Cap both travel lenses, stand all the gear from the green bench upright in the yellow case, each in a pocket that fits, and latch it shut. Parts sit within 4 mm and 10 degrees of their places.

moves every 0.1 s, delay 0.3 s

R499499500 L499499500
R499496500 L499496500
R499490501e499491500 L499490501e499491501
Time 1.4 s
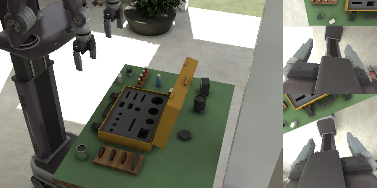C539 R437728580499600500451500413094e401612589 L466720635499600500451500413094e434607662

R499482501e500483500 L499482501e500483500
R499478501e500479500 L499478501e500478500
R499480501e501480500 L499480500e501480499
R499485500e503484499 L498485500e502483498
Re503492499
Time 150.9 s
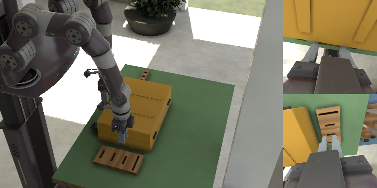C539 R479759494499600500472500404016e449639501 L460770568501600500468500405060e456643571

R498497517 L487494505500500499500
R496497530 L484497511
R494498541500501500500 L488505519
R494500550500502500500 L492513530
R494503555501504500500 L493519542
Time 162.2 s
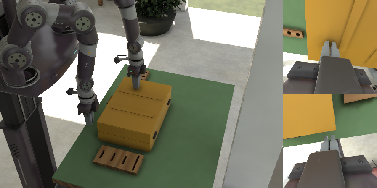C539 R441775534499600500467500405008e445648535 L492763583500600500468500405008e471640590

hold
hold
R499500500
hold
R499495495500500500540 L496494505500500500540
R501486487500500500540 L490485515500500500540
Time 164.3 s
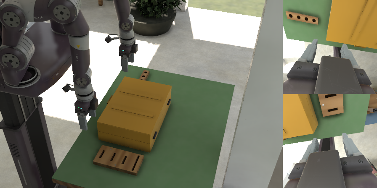C539 R444752512499600500467500405070e438625512 L482747601500600500468500405070e460623603

hold
hold
hold
hold
hold
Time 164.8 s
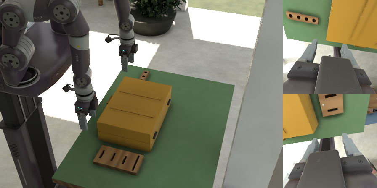C539 R444752512499600500467500405070e438625512 L482747601500600500468500405070e460623603

hold
hold
hold
hold
hold
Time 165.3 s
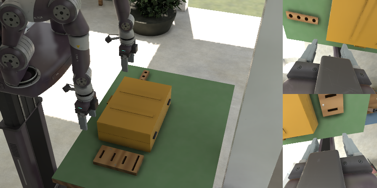C539 R444752512499600500467500405070e438625512 L482747601500600500468500405070e460623603

done
